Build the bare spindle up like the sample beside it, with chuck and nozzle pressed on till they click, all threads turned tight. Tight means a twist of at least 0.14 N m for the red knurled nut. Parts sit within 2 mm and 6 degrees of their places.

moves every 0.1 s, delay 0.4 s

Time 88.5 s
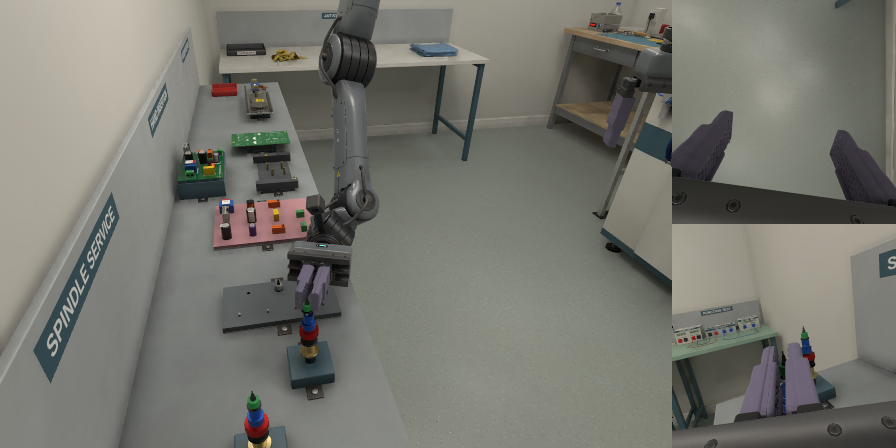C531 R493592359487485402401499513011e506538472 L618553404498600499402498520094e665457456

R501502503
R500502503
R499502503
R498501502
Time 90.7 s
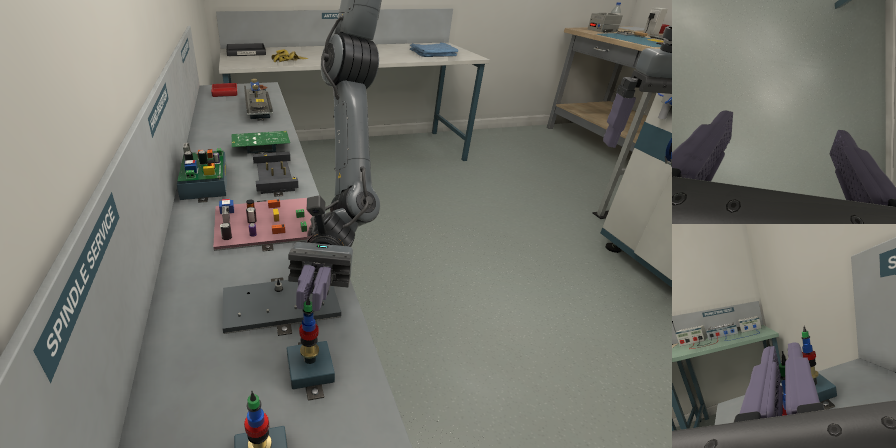C531 R493592360488484402401499512011e507538471 L618553404498600499402498520094e665457456

R499512505504500500500
R499512505
hold
hold
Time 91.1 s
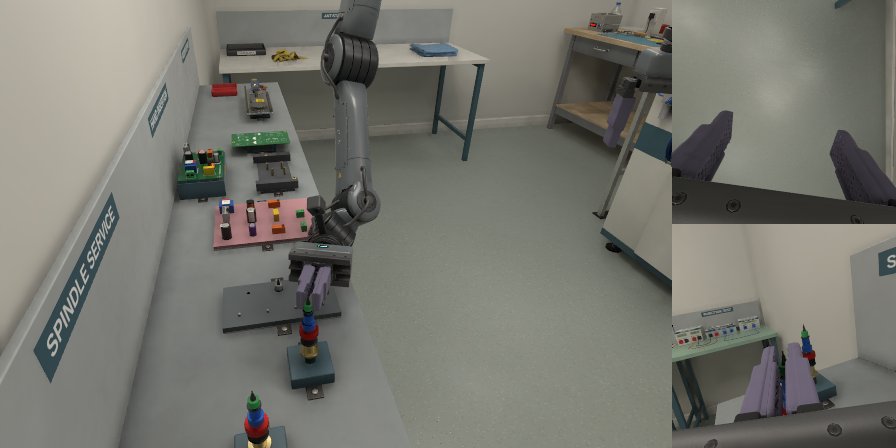C531 R493592359487484402401500513011e507538472 L618553404498600499402498520094e665457456

R499513505
R500514506505501499500
R500517507
R500520508506500499500
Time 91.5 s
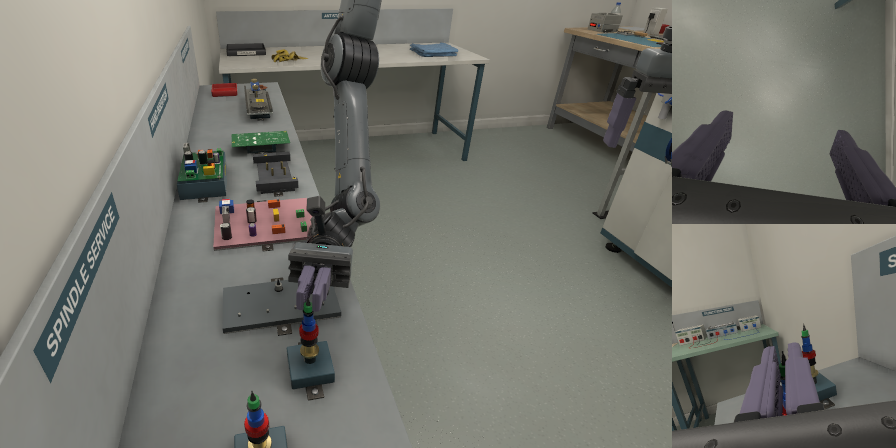C531 R493593360488484402401499512011e507538471 L618553404498600499402498520094e665457456

R500520509
R500520509507500499500
R500521510
R500522510
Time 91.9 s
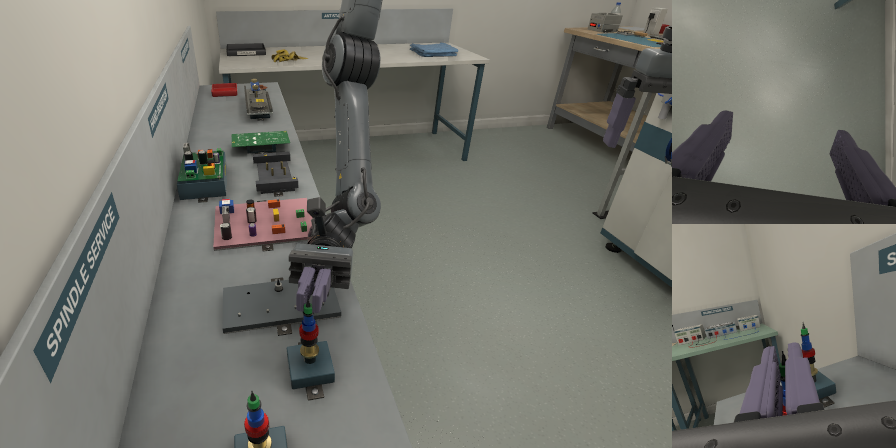C531 R493594359487485402401499513011e508538471 L618553404498600499402498520094e665457456

hold
hold
R500514506505501499500
R500507503502501500500
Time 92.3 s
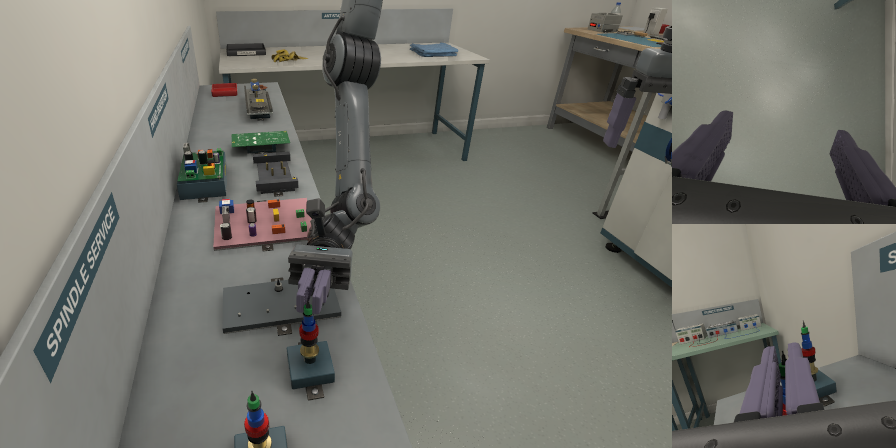C531 R493594359488484402401499512011e508538470 L618553403498600498402498520094e665457456

R499502500501501500500
R499498499500500500500
R499498499499500501500
hold
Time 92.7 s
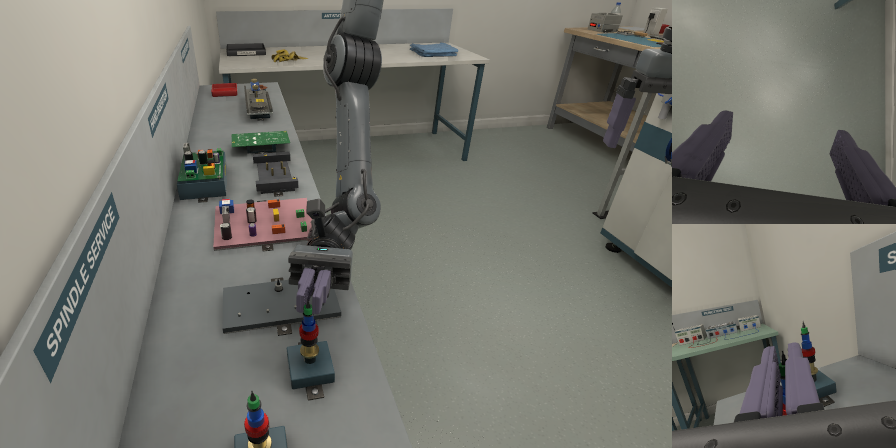C531 R493594360487484402401499513011e509538470 L618554404498600499402498520094e665457456

hold
hold
R499499499500500500519
R499500499
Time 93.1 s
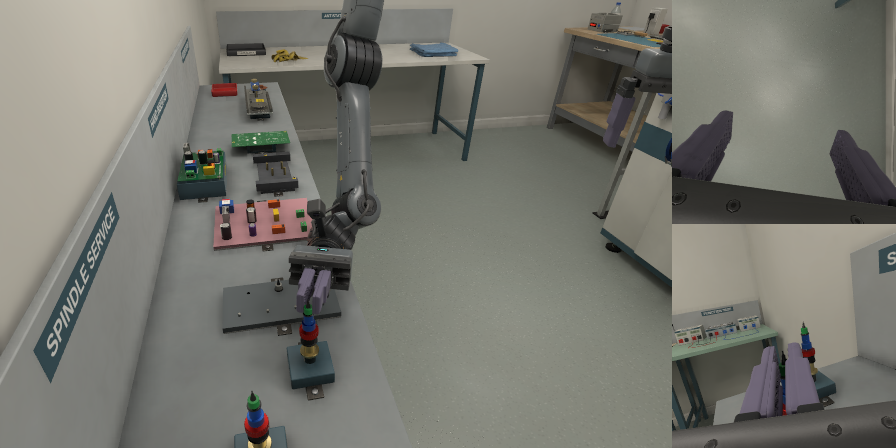C531 R493594360487484402401499513011e509538469 L618553404498600499402498520094e665457456

hold
hold
R501501501
hold
hold
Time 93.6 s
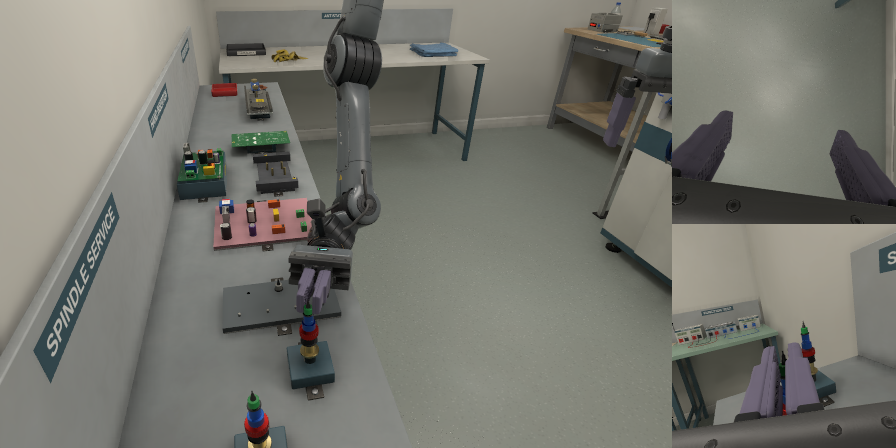C531 R493594359487484402401499513016e509538469 L618553404498600499402498520094e665457456

hold
R501499508
R502498516501500500509
R502497523507500499500
R502494526513500498540
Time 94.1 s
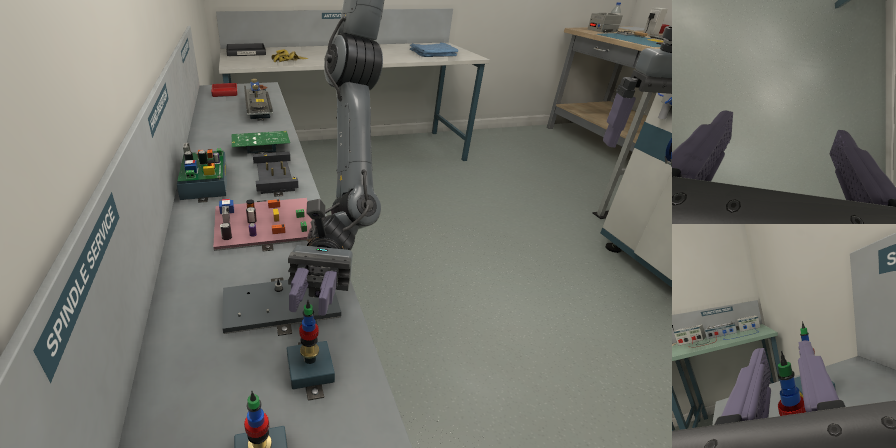C531 R493594359487484402401499513030e509538469 L618553404498600499402498520094e665457456

R503491527519500497540e440478544
R505488525521500497540e435468528
R505488522523500496530e440464517
R504491520525500496500
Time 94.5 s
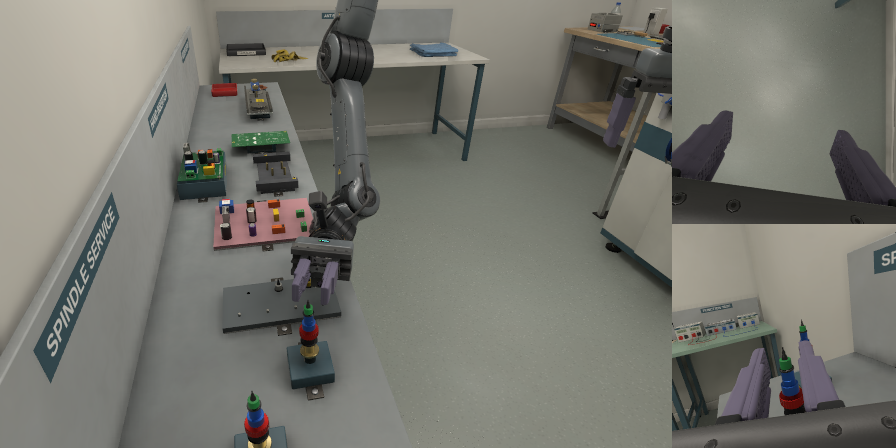C531 R494593365487488402401499513035e502538479 L618553404498600499402498520094e665457456

R504493514521500497500
R502497507514500498500
R501500502508500498500
hold
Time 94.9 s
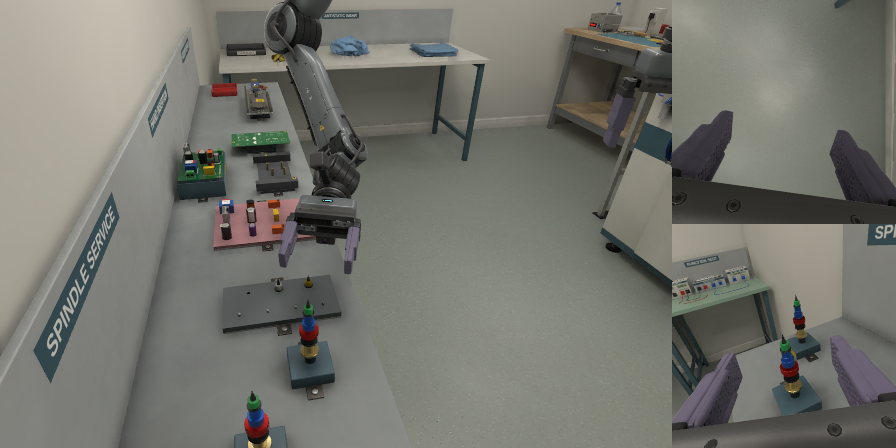C531 R495588377487520403401499513093e475526493 L618554404498600499402498520094e665457456

hold
hold
hold
hold
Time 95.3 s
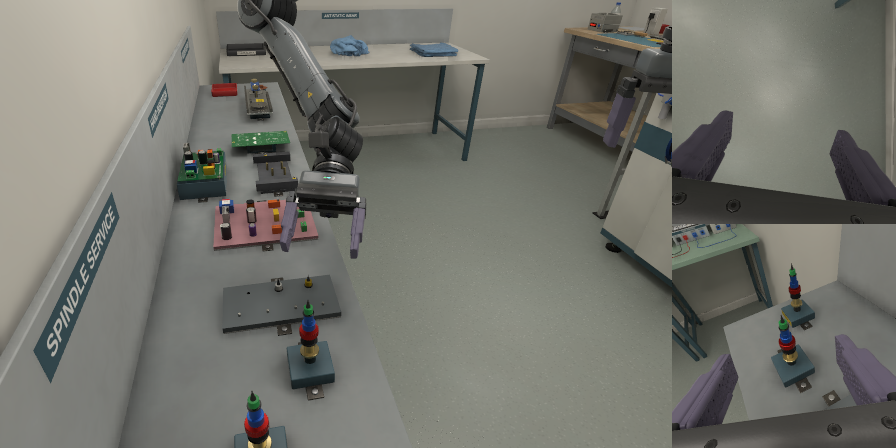C531 R496587381488542410401499513094e465517494 L618553404498600499402498520094e665457456

hold
hold
hold
hold
